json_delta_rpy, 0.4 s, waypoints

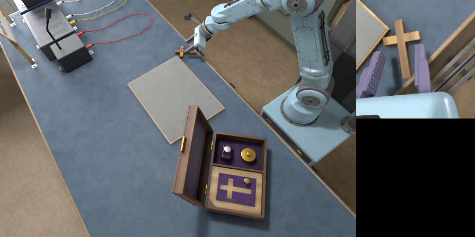R 323 -486 46, 57 -43 -70, -62 -79 -2, 45. Camera 760 185 890, -20 -41 -89, -83 56 -7

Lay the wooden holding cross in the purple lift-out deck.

{"arm": {"position": {"x": 8.1, "y": 3.4, "z": -7.5}, "rotation": {"roll": -0.1, "pitch": 0.0, "yaw": 0.1}, "grip": 0.57}}
